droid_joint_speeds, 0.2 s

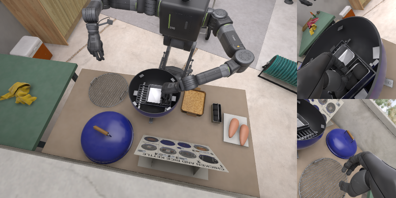R joints 116 75 -95 100 96 -68 4, 495 -371 301, -1 0 -100, 93 38 -1, 21, tips 15 29 124, 24 64 125, 6 65 126, -10 40 66, -21 39 59. L joints 92 36 -92 86 114 -58 -50, 513 80 144, 3 0 -100, 0 100 0, 0, tips 14 -47 122, 21 -53 126, 4 -51 124, -12 -46 120, -30 -50 109. Torso joints 243. Base. Camera 979 159 973, -41 -20 -89, -37 93 -3

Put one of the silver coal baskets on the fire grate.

[0.00, 0.00, 0.00, 0.00, 0.00, 0.00, 0.00, 0.78, 0.000, 0.000, 0.000, 0.000, 0.000, 0.000, 0.000, 0.000, 0.000, 0.000, 0.000, 0.000, 0.000, 0.000, 0.000, 0.00, -0.02, 0.00, -0.01, 0.00, -0.01, -0.01, 1.00, -0.002, 0.023, 0.008, -0.002, -0.022, 0.009, -0.001, -0.005, 0.003, 0.000, -0.010, 0.002, -0.003, -0.011, 0.001, 0.000, 0.000, 0.000, 0.00]
